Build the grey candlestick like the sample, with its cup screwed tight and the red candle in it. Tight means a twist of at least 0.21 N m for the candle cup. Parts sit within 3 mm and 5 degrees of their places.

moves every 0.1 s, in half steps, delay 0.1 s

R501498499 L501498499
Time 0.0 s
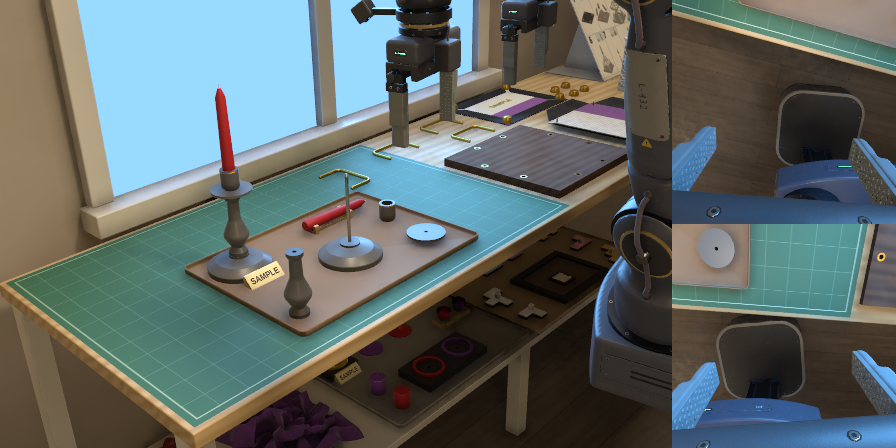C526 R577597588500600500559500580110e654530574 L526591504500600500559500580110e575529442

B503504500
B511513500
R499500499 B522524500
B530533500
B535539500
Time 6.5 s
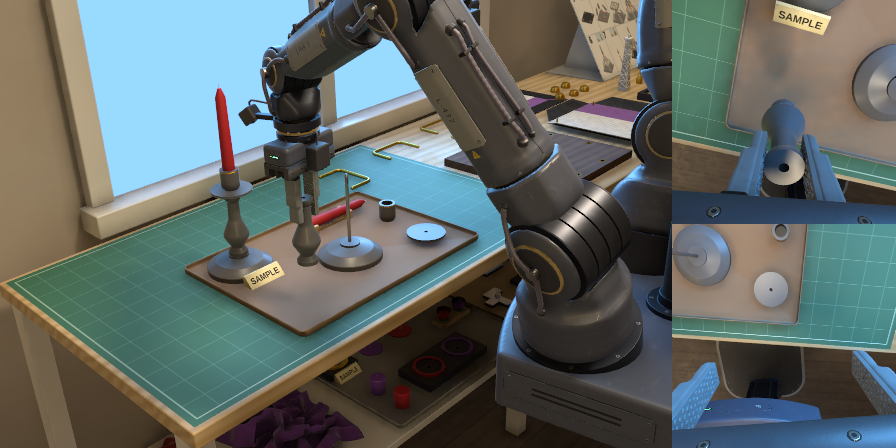C526 R545597582500600500559500580110e621530567 L483630532500600500560500580027e519538470

L532422567
L535426569
L536434574
L539444579
L541462581
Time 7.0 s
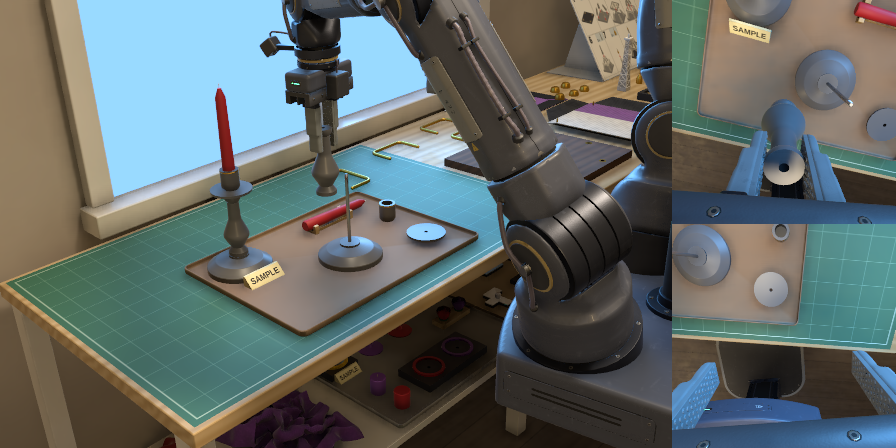C526 R545597582500600500559500580110e621530567 L491609551500600500559500580027e523538480

L534490568
L524512550
L513512524501500501500
hold
hold
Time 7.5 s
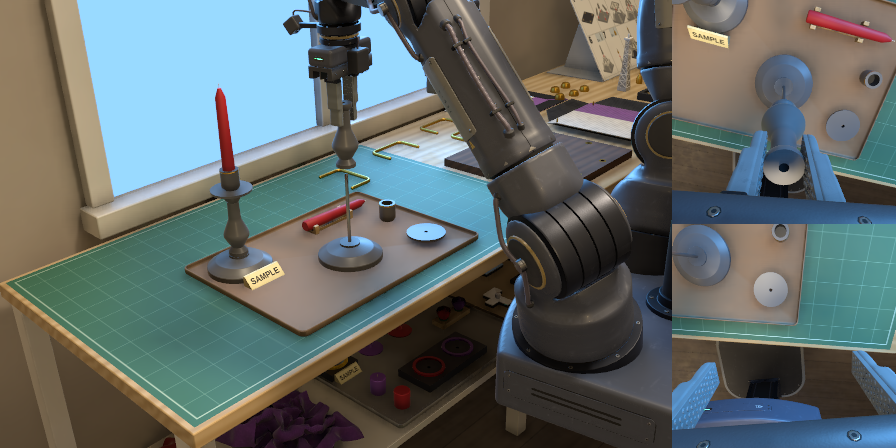C526 R545597582500600500559500580110e621530567 L499607567500600500559500580027e525543493

L500498497
hold
L500502497
L500508497
L500510497501500499500
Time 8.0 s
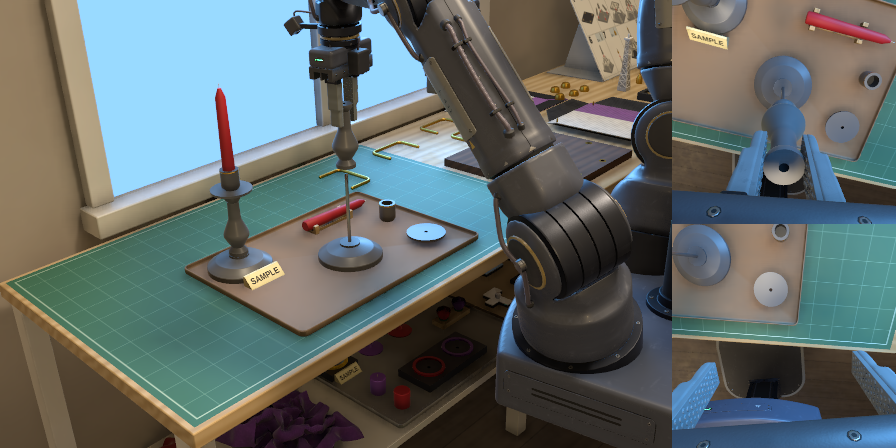C526 R545597582500600500559500580110e622530567 L499608567500600500559500580027e525543493

L500510497
L500508497
L500506497
L500504497
L500504497
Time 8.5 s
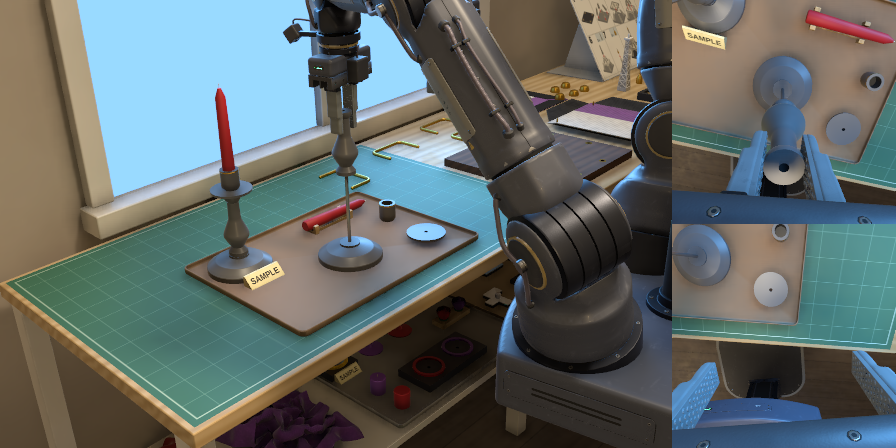C526 R545597582500600500559500580110e622530567 L499610567500600501559499580027e524543493

L501506499
L501506499
L503504497
hold
hold
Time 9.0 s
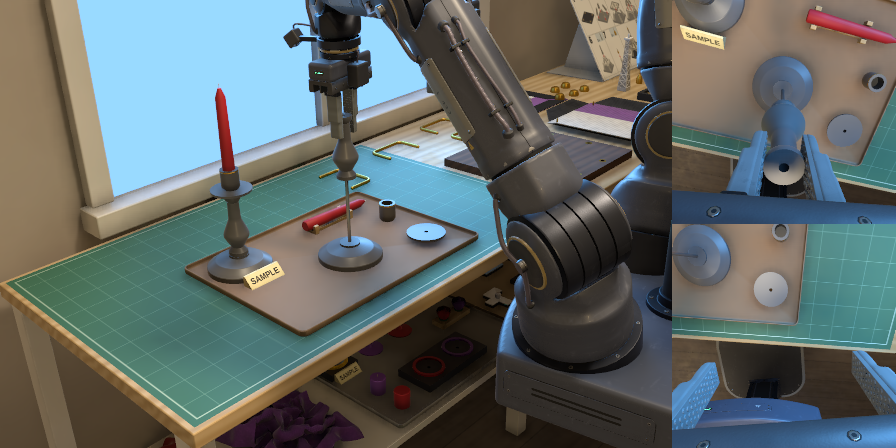C526 R545597582500600500559500580110e622530567 L499612567500600501559499580027e524544493

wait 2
L500524497
L500552497
L500566497
L501568499
L501568499
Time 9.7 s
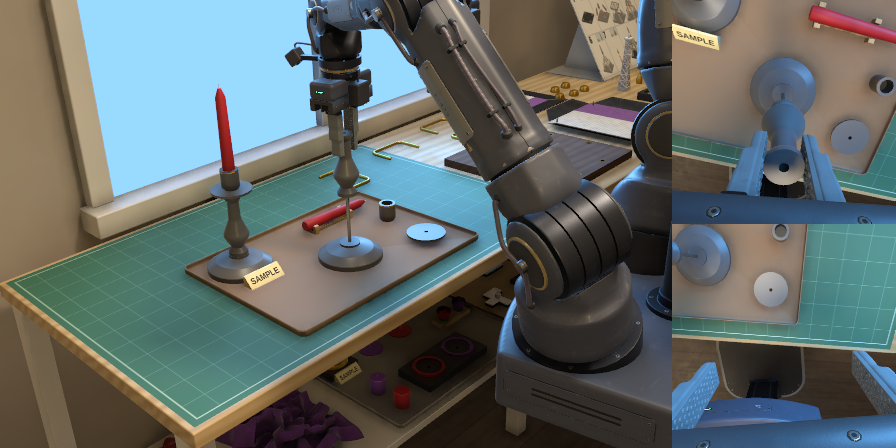C526 R545597582500600500559500580110e622530567 L499622567500600501560499580027e522545494

L500568497
L500562497
L501552499
L501538499
L501520499
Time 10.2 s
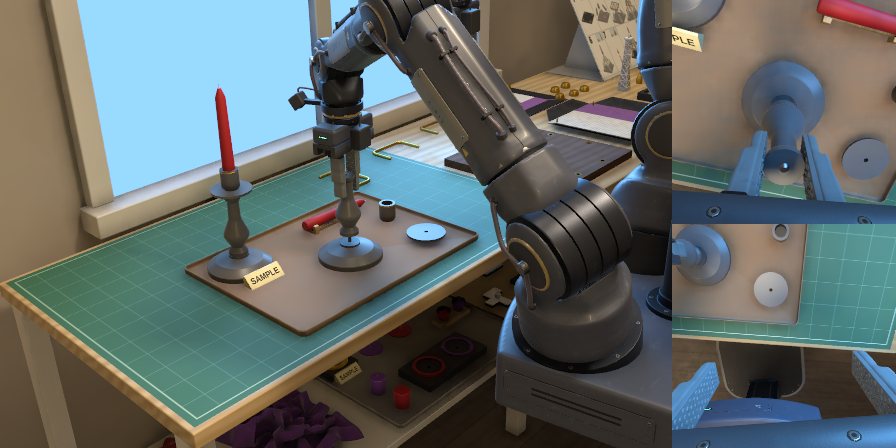C526 R545597582500600500559500580110e622530567 L499640567500600501559499580027e520549498

L501508499
hold
hold
L500500497499500499519
hold
hold
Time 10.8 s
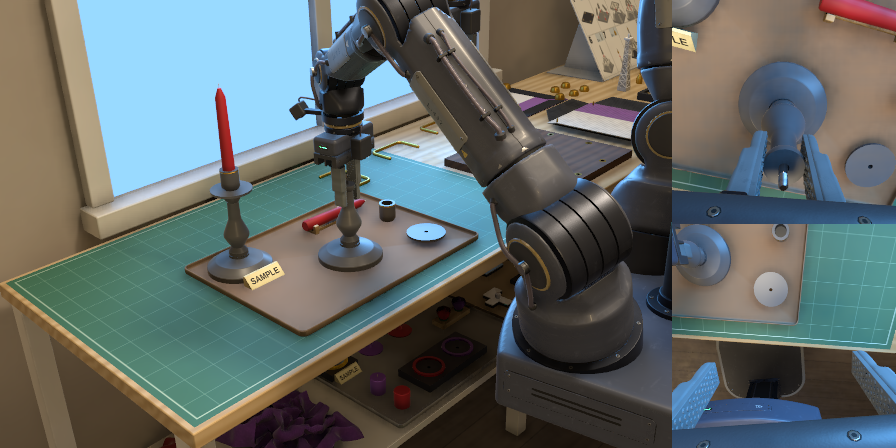C526 R545597582500600500559500580110e621530567 L499643567501600500559499580027e519550499

hold
hold
hold
hold
hold
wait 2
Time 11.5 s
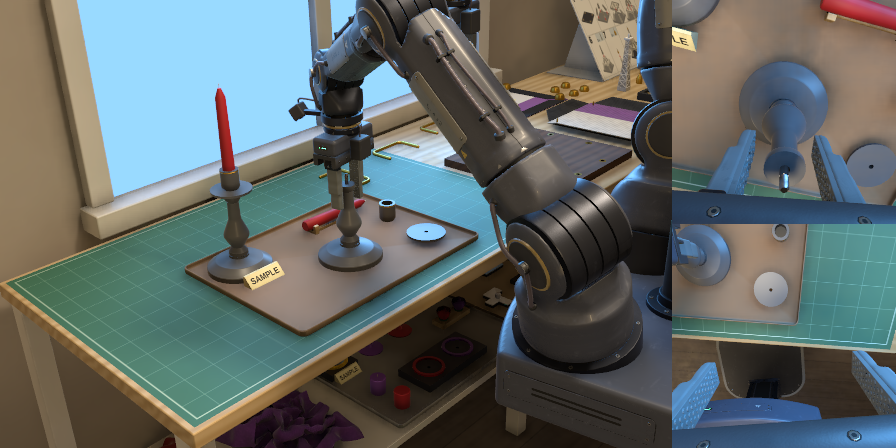C526 R545597582500600500559500580110e622530567 L499643567501600500559499580046e519551499

R496530499500492500488 L500466497
R490564499500484500500 L499434496
R484586498500478500500 L493412493
R482598498500476500500 L487402487
R483600500500476500500 L477404480
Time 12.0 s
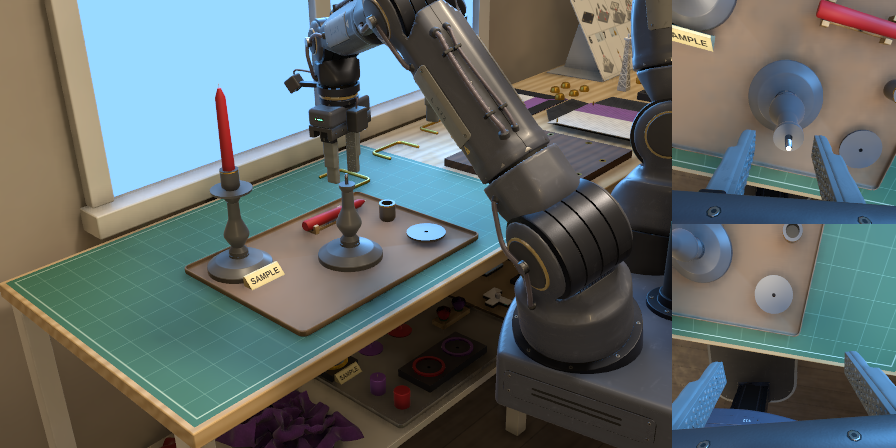C526 R542612582500600500548500588098e617531569 L497628566501600500559499580046e521547495

R483600500501474501500 L466408472
R483602497501474501500 L452418460
R484600498501476501500 L442434453
R483600500499474501500 L431454447
R483596500499476501500 L424472443
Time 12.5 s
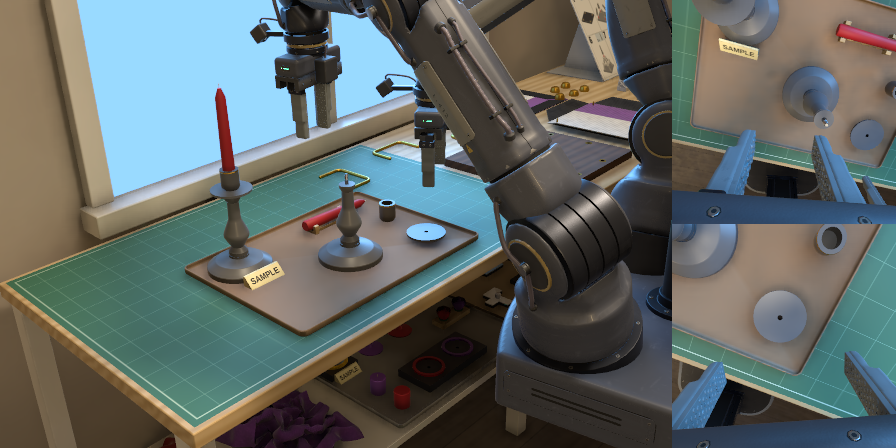C526 R537641582500600500526500597098e603537576 L485606556501600501559499580046e521543487

R486584500501480501500 L418490437
R490562499501484501500 L420506436e466512472
R496532499500490500500 L423524439e465516473
R499510499 L424538440
L431550444
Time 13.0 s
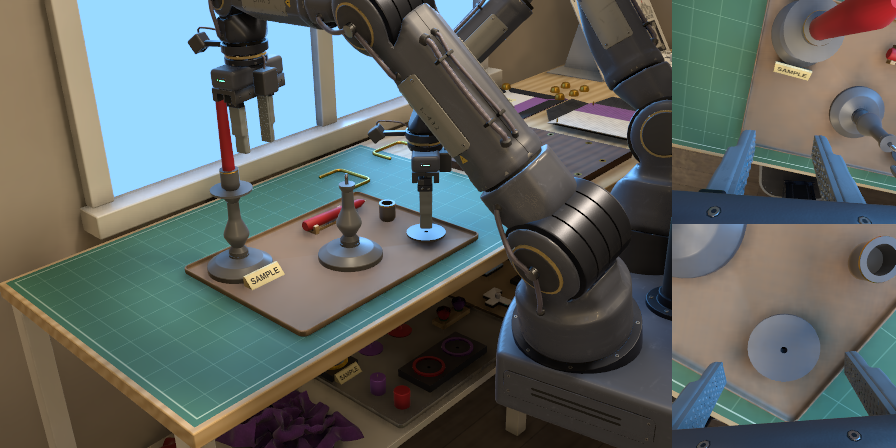C526 R534658582500600500511500599098e591545582 L463608540501600500559499580046e513545479

R501498499 L437556450
L449554460
L466546472
L485526487
hold
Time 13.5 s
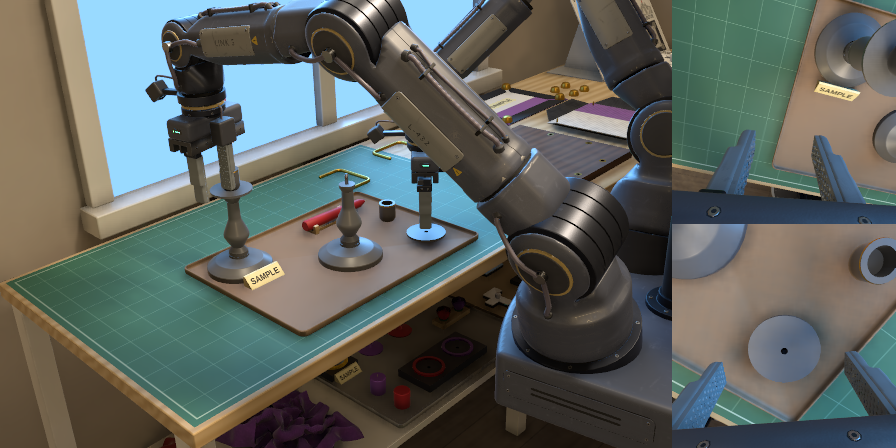C526 R534658582500600500511500599098e591545582 L449622529502600500559499580046e505550476

hold
hold
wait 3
R504498499
hold
hold
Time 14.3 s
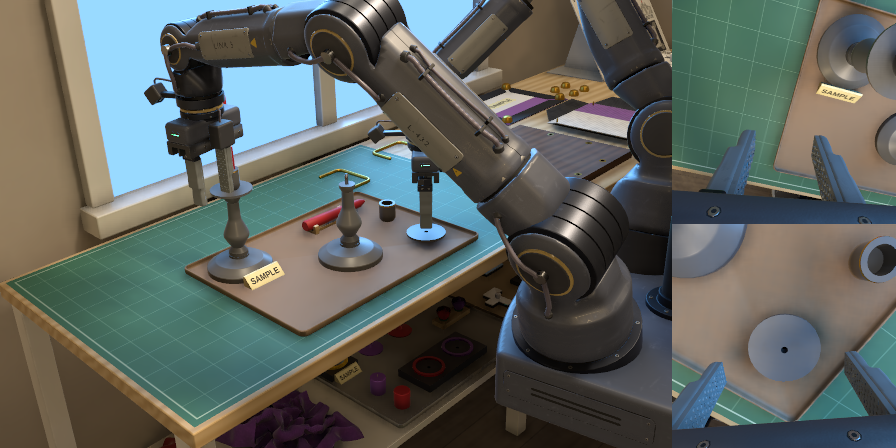C526 R534658582500600500511500599098e591545582 L448622529501600500559499580046e505550476

R500498500
hold
R501514499501500501488
R501540499
R500552500
R500542500
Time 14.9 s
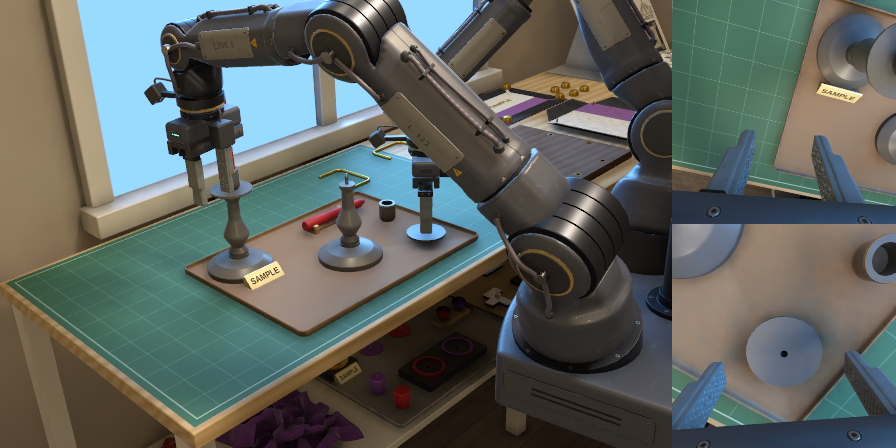C526 R534662582500600500511500599098e588546583 L449622529501600500559499580046e505550476

R501524499
L503498497
R500500500
hold
R501500499500500500480
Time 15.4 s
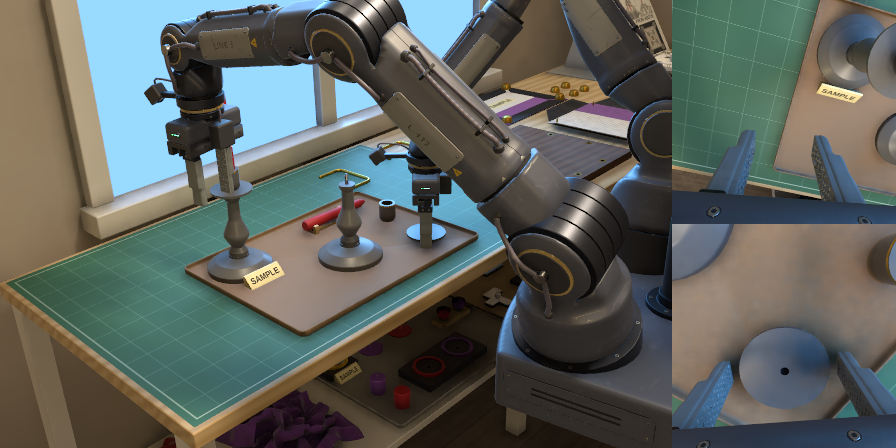C526 R534668582500600500511500599086e584549584 L449622529501600500559499580046e505550476

hold
R503498500
hold
R501498499500500500494
R501498499
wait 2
R497470497
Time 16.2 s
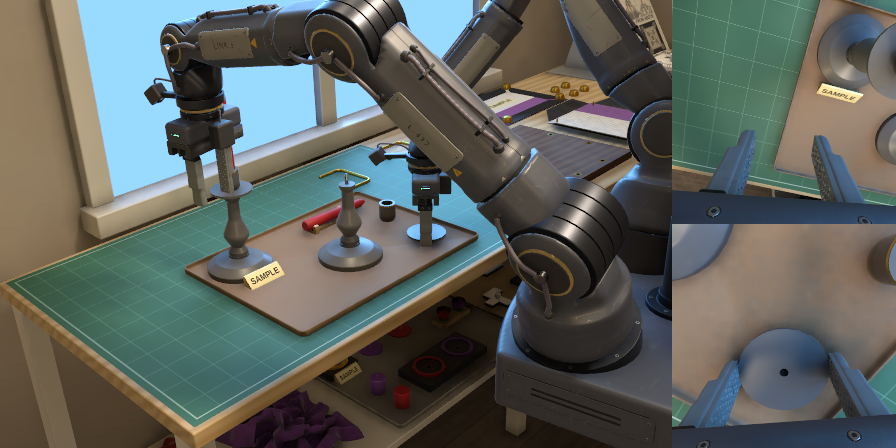C526 R534668582500600500511500599071e584549584 L448622529501600500559499580046e505550476

R492440494
R482418490
R470414487
R459412481
R456414479
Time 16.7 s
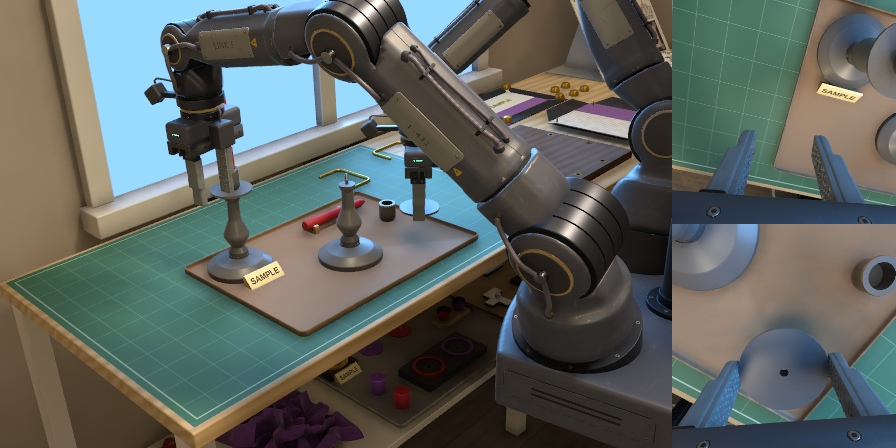C526 R529652580500600500511500599071e590544580 L449622529501600500559499580046e505550476

R452416477
R448420476
R442424473
R439434473e465512490
R435448471e455520488
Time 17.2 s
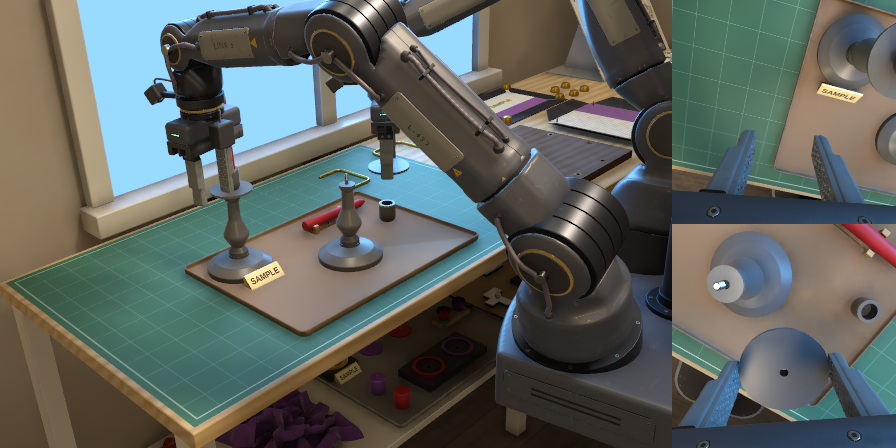C526 R515630574500600500511500599071e588541574 L449622529501600500559499580046e505550476

R431464470
R445494476
R462514481
R482514490
hold
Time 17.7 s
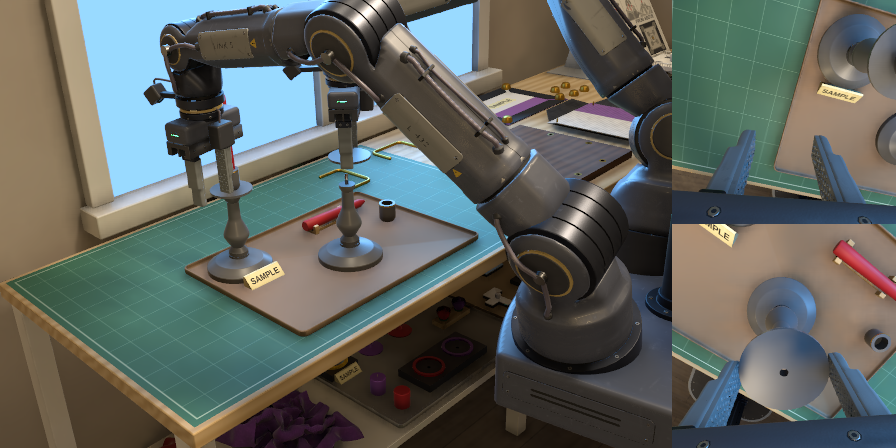C526 R499624567500600500511500599071e576547571 L448622529501600500559499580046e505550476

R501498501
hold
R503500500
R503504500
R503508500
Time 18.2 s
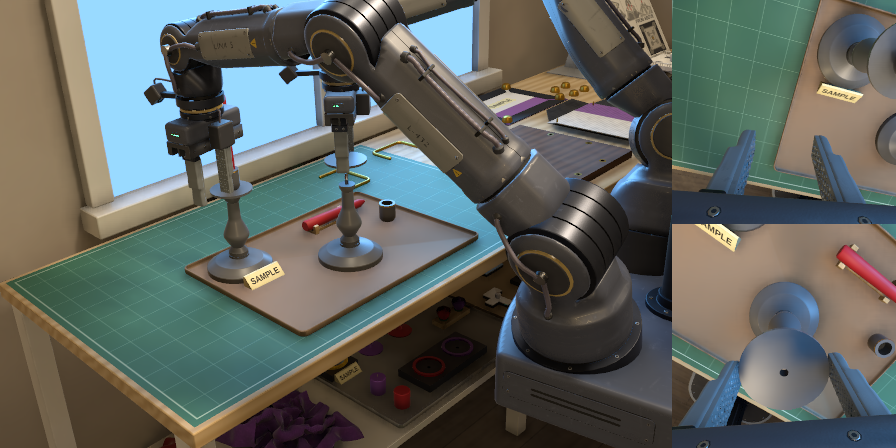C526 R499625567500600500511500599071e575548571 L448622529501600500559499580046e505550476

R501510501
R501510501
R503510500
R503510500
R501510499
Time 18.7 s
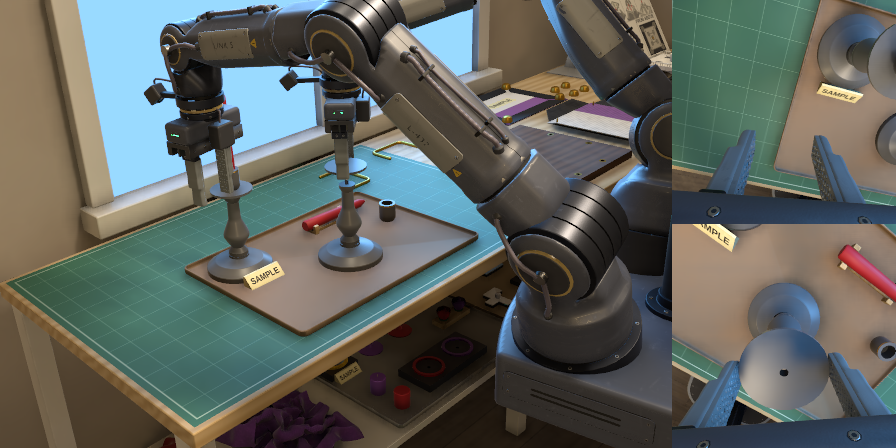C526 R498628567500600500511500599071e574548571 L448622529501600500559499580046e505550476

R501508499
R503508500
R503508500
R503510500
R503508500
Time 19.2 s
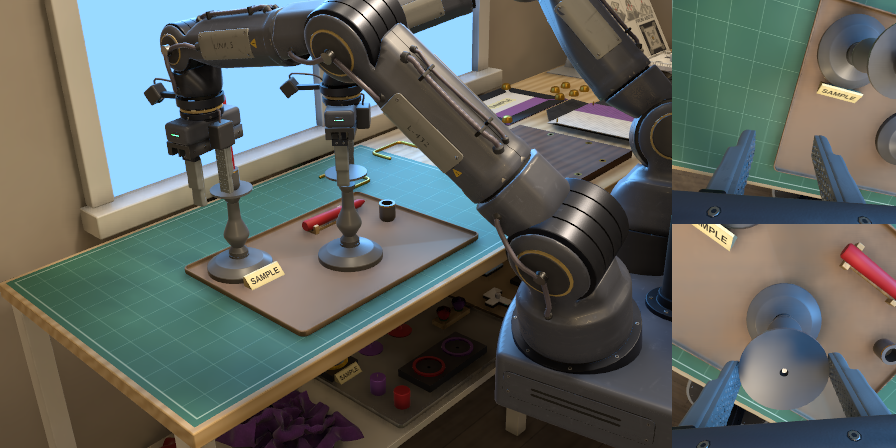C526 R498631567500600500511500599071e574549571 L448622529501600500559499580046e505550476

R503508500
R501508499
R501506499
hold
hold
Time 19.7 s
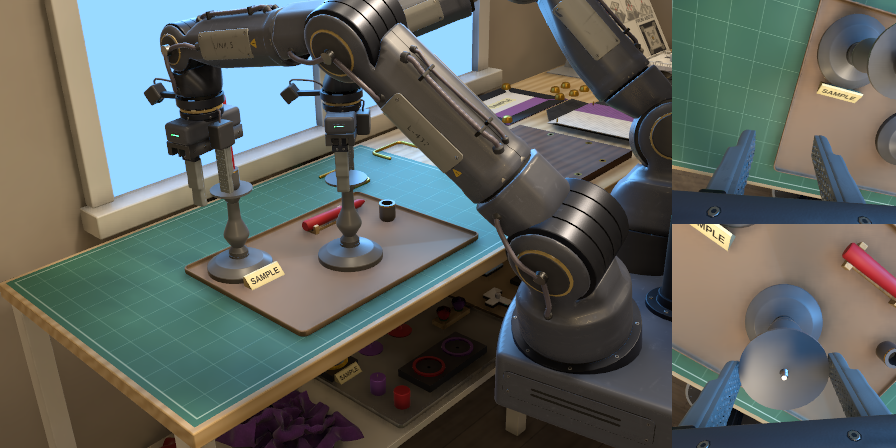C526 R498633567500600500511500599071e573550571 L448622529501600500559499580046e505550476

R503498500500500500519
hold
hold
hold
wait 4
R511476500500494500500
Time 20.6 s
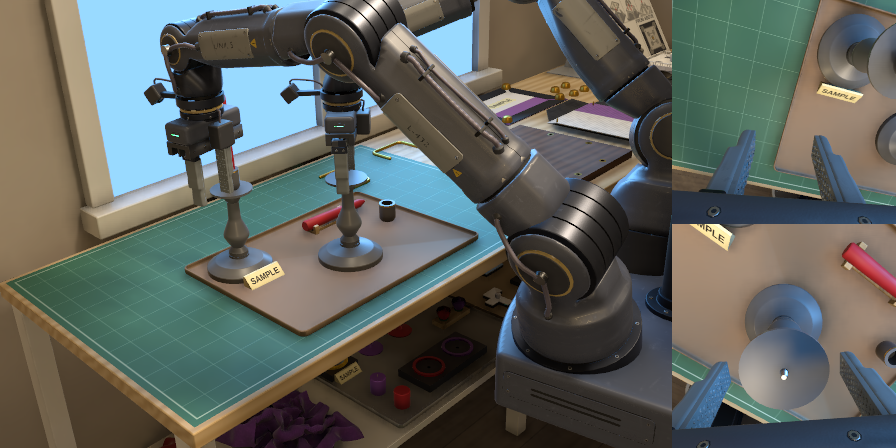C526 R498633567500600500511500599090e573550571 L448622529501600500559499580046e505550476

R523456503500486500500
R542464512500476500500
R558488522500468500500
R561510533500462500500
R554526540500462500487
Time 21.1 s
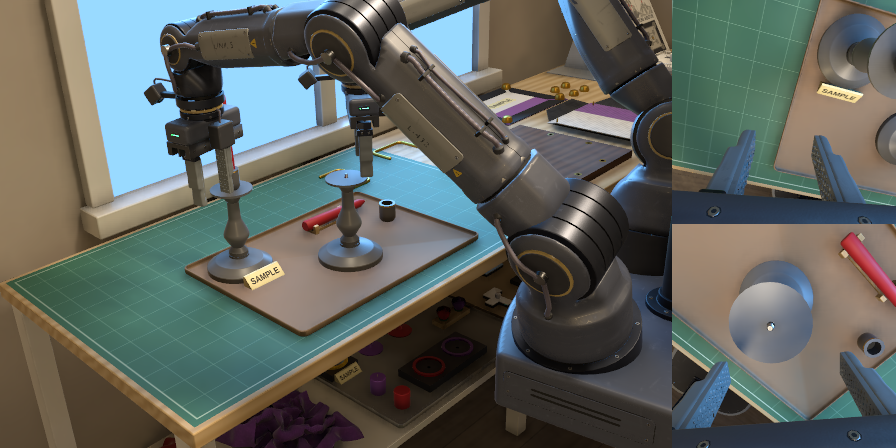C526 R508628571500600501491499600090e581545574 L448622529501600500559499580046e505550476

R542536545500464500500
R532542550500462500470
R522544551500462500500
R515546555500464500490
R507546555500464500500
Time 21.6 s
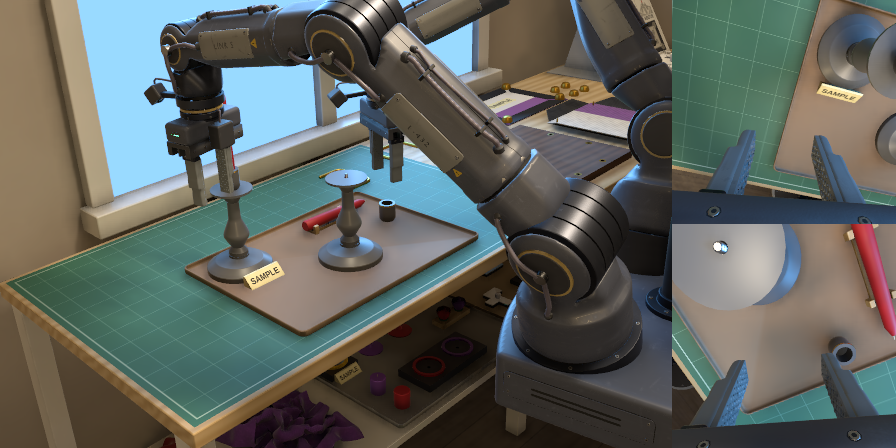C526 R517639584500600500456500590058e588546582 L448622529501600500559499580046e505551476

R503546557500462500500
R500544557500462500500
R500546557500464500500
R503542551501466501500
R504534541501470501500
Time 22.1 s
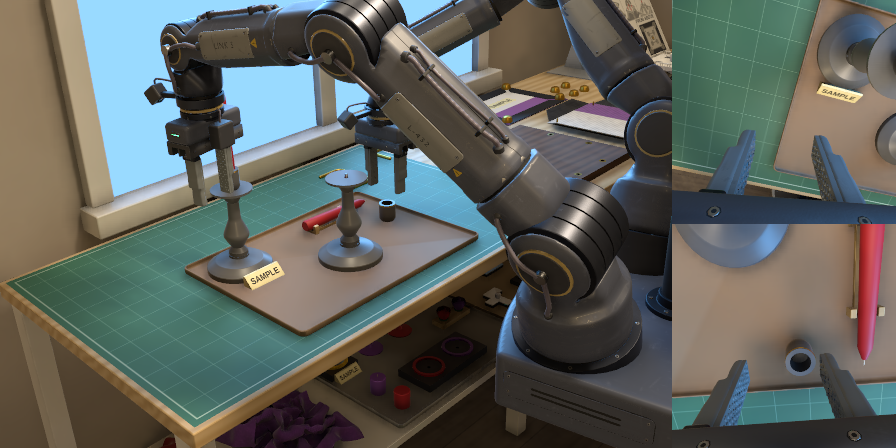C526 R517652600500600500428500569058e586556592 L448622529501600500559499580046e505550476

R504520524500482500500
hold
hold
hold
R501518499501500501488
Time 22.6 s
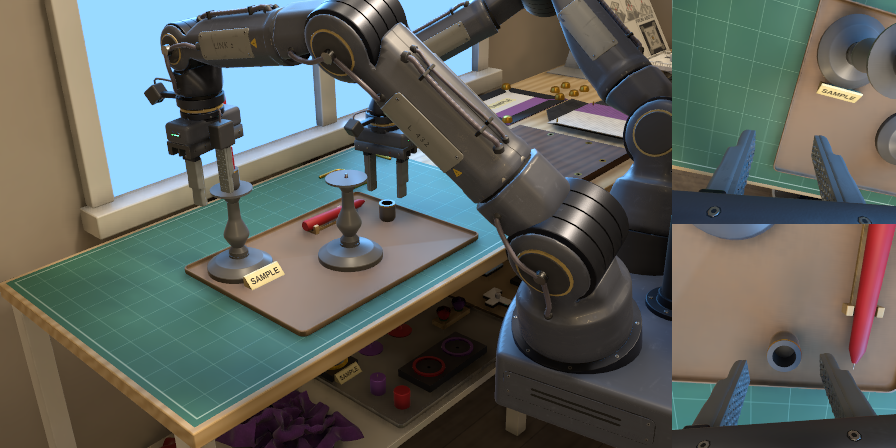C526 R517655604500600500421500561058e586559595 L449622529501600500559499580046e505550476

R501538499
R501544499
R501538499
R501532499
R501520499500502500500
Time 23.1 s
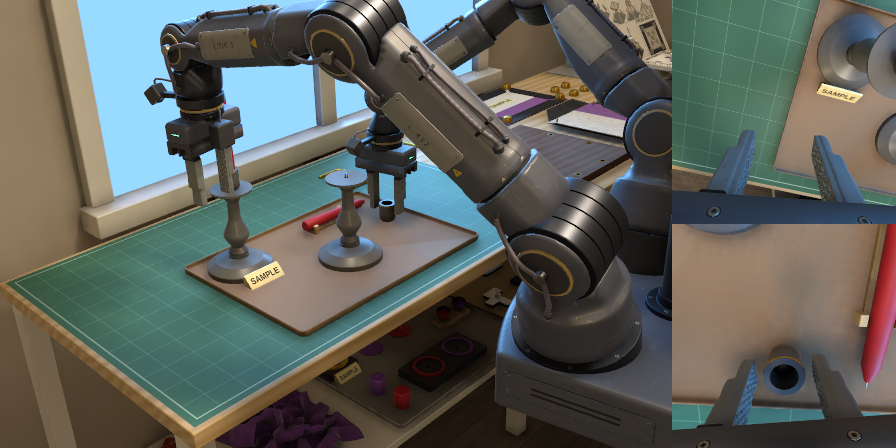C526 R517665604500600500421500561046e583563596 L448622529501600500559499580046e505550476

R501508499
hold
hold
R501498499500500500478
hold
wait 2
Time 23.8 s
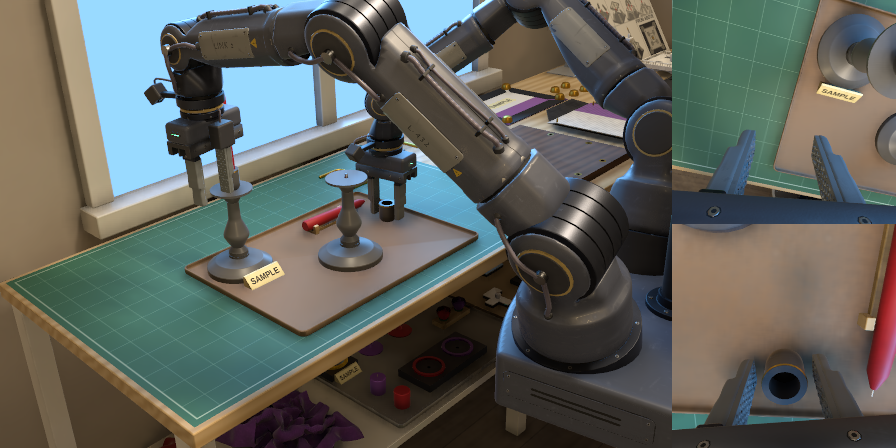C526 R517667604500600500421500561041e582565597 L449622529501600500559499580046e505550476

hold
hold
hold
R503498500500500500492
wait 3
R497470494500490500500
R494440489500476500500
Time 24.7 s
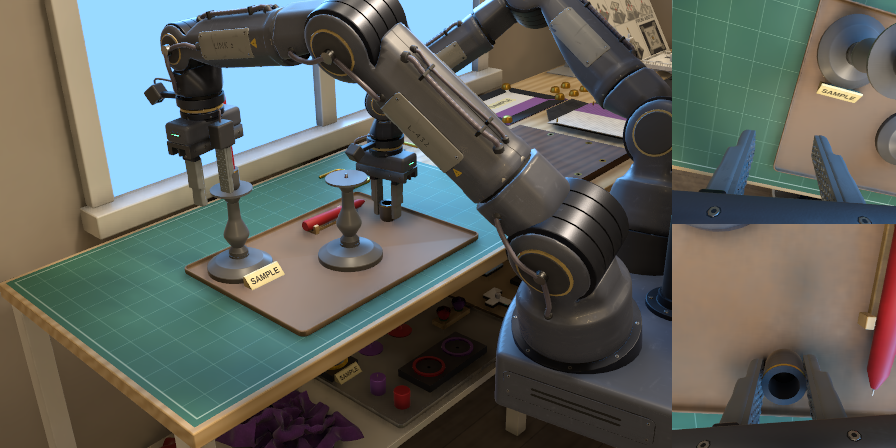C526 R517667604500600500421500561031e582565597 L449622529501600500559499580046e505550476

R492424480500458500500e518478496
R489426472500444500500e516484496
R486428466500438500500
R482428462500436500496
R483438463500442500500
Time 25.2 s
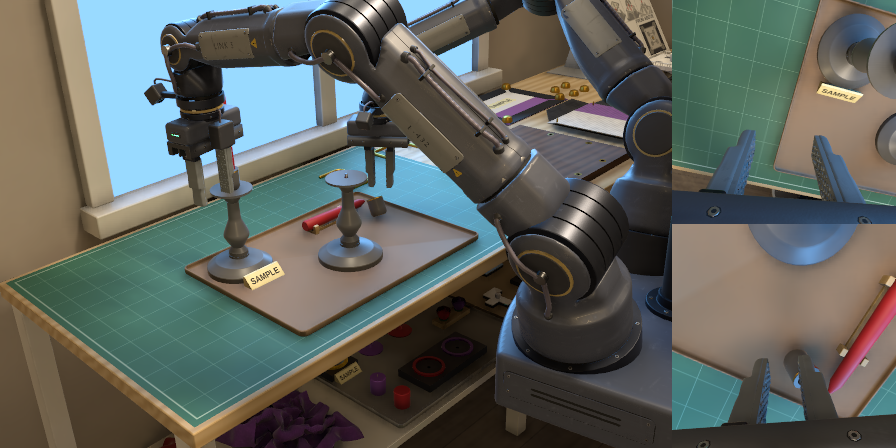C526 R514647597500600500402500518023e587559595 L449622529501600500559499580046e505551476

R493468479500468500500
hold
hold
R503506506500528500534
R504514510500554500500
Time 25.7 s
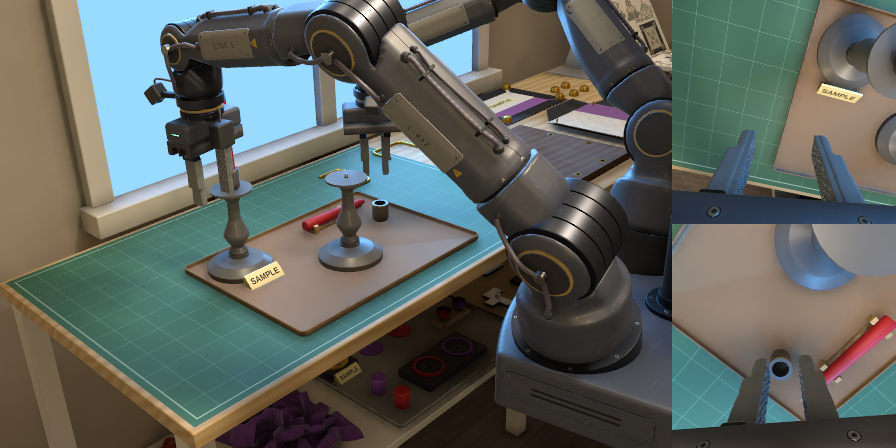C526 R512641594500600500400500500030e587557593 L449622529501600500559499580046e505551476

R504518513500564500500
R504518513500564500500
R503516514500564500500
R506516514500564500500
R506518514500566500500
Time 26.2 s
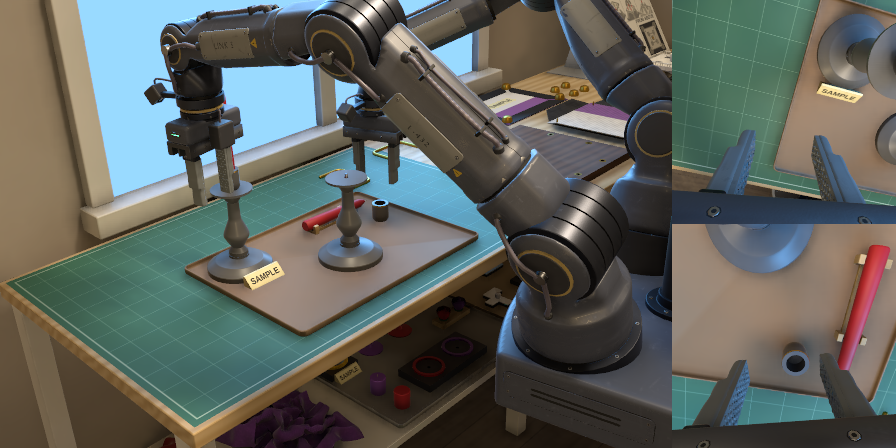C526 R513646598500600500418500557058e585557592 L449622529501600500559499580046e505551476

R504518513500564500500
R504518513500564500500
R504518513500564500500
R503518514500564500500
R503516514500564500500
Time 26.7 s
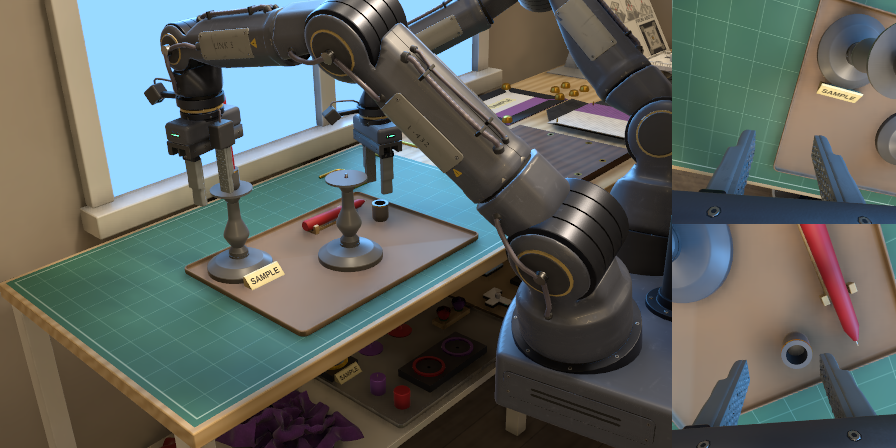C526 R513651601500600500466500594058e583557590 L449622529501600500559499580046e505551476

R506516514500564500500
R504516513500560500500
R504510507500538500500
R501502501
hold
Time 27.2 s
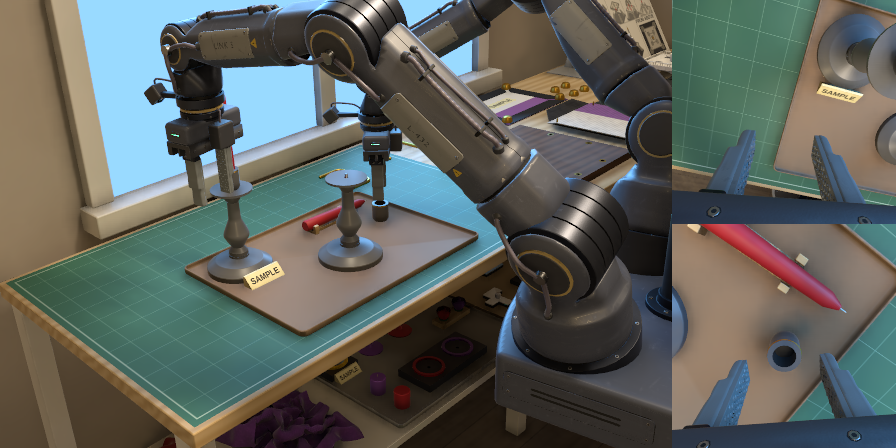C526 R514655605500600499513501599058e580557589 L448622529501600500559499580046e505551476

hold
R501518499501500501488
R501538499e489522511
R503544500
R503540500
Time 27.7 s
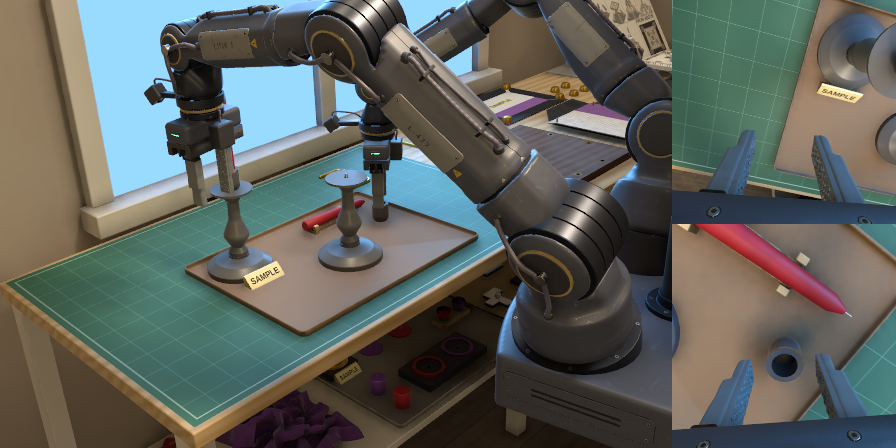C526 R514661605500600500513500599046e579559590 L448622529501600500559499580046e505551476

R503530500
R501522499
R501510499
hold
hold
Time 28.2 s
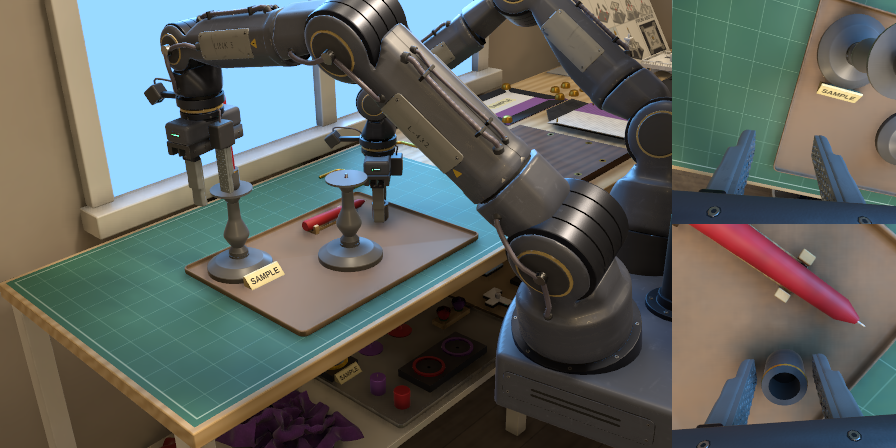C526 R514667605499600500512500599046e577563591 L449622529501600500559499580046e505551476

R501498499500498500478
hold
hold
R503498500
hold
hold
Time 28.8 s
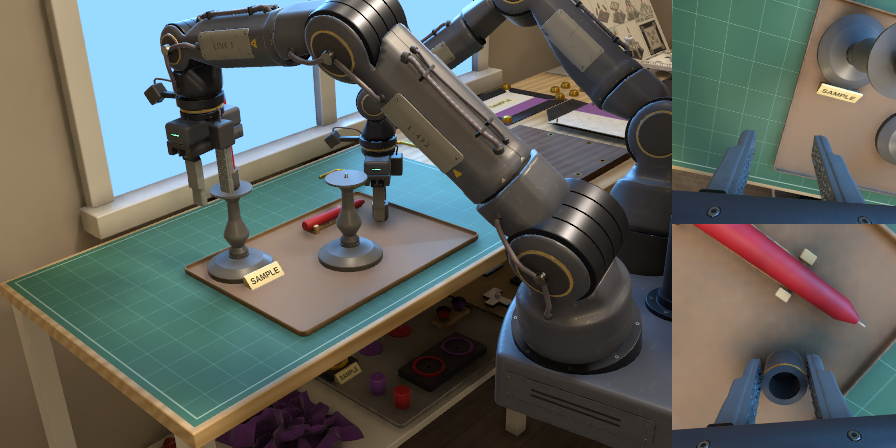C526 R514667605500600500512500599032e577563591 L448622529501600500559499580046e505551476

hold
R501498499500500500491
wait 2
R500468494500490500500
R497440489500478500500
R493424479500460500500
R489426472500444500500
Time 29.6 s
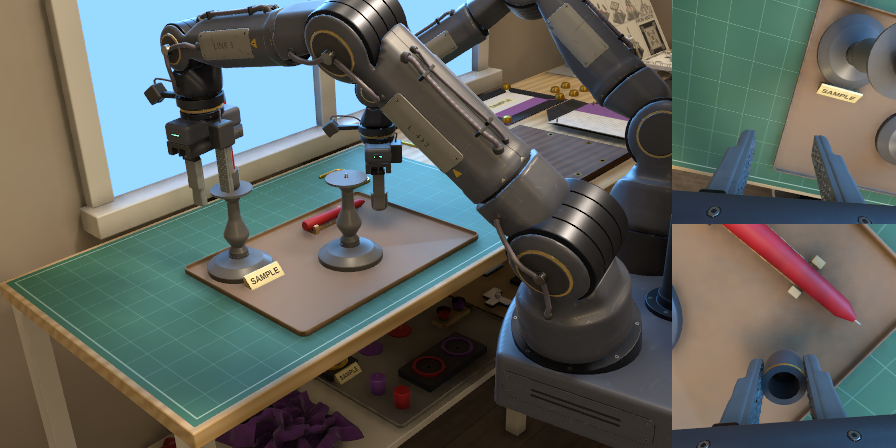C526 R513659603500600500500500600031e579560590 L449622529501600500559499580046e505551476

R486426466500436500500
R487430462500436500500
R485430459500436500500
R483432455500436500500
R483436452500436500500
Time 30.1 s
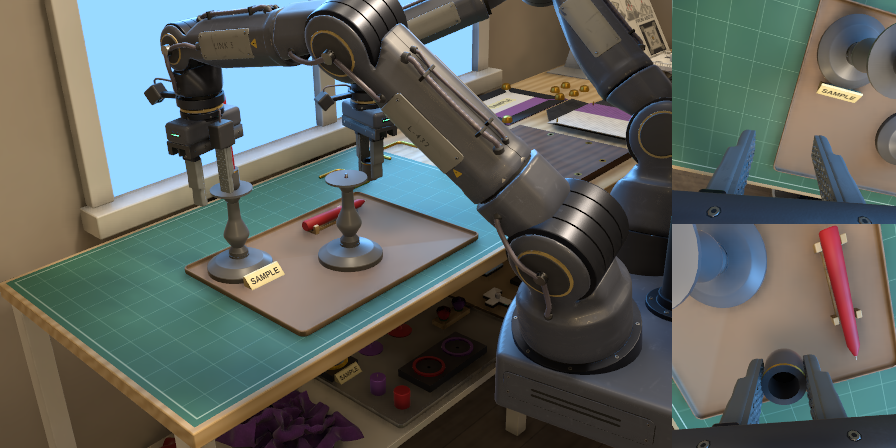C526 R509639593500600500443500582031e583554587 L449622529501600500559499580046e505551476

R482438450500436500500
R479442448500436500500
R478446443500436500500
R478458438500436500500
R476470433500436500500
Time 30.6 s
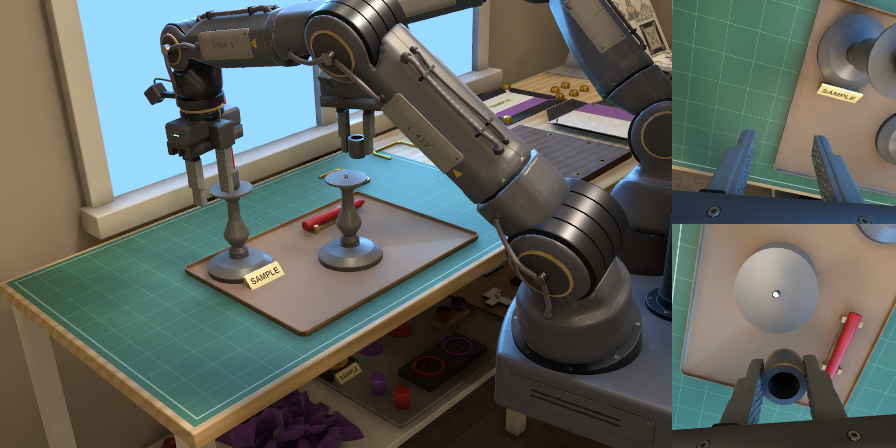C526 R503624579500600500406500534031e581551583 L448622529501600500559499580046e505551476

R479496442500444500500
R482514453500454500500
R490514473500474500500
R499504490
R503500500499498501500
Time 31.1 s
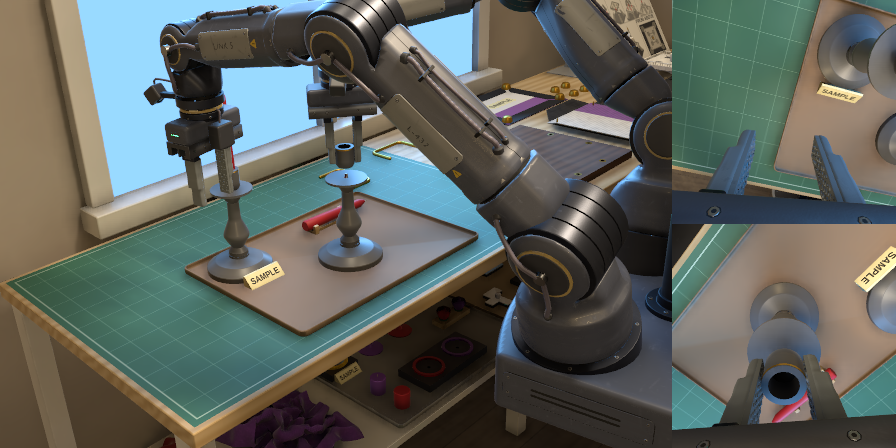C526 R498624567501600500400501495031e575554579 L448622529501600500559499580046e505551476

hold
R503498500
R503500500
R503508500
R503516500e494510508
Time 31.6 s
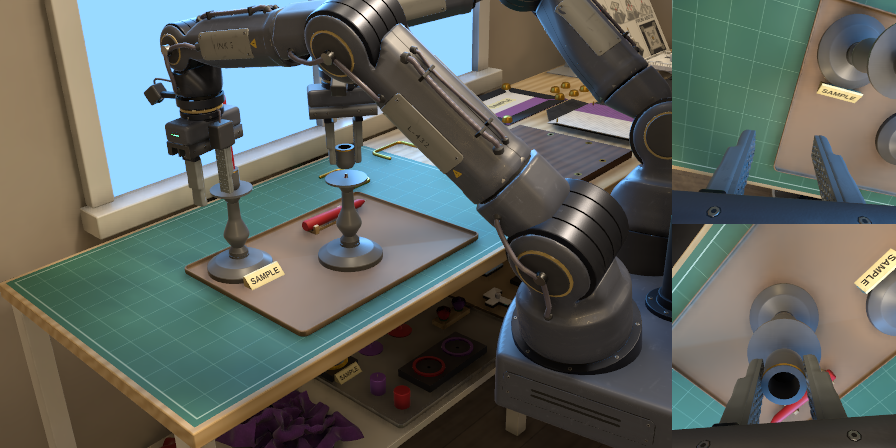C526 R498624567500600500400500494031e575554580 L448622529501600500559499580046e505551476

R503516500e494510508
R501510499e496506504
R501506499501500501500e496504501
R501506499501508501500
R501504499500546500500
